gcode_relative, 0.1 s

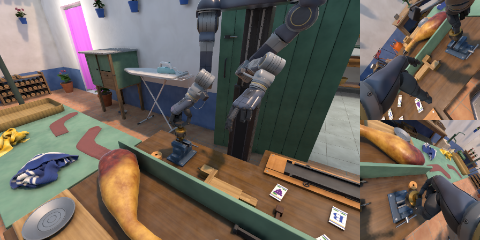R 473 -125 171, 0 1 -100, 70 -71 0, 4, tips 18 33 106, 19 60 108, 7 44 68, -10 40 60, -21 39 54. L 410 118 234, 0 0 -100, -94 34 0, 96, tips 15 12 123, 24 -105 124, 6 -106 125, -10 -40 66, -21 -39 59. Base. Camera 996 284 555, -70 -55 -46, -60 80 -4

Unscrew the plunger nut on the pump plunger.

T1 G91 G1 X0.6 Y-0.6 Z0.1 A0.1 B-0.1 C10.5 S0.0
T2 G91 G1 X0.4 Y-0.2 Z-0.2
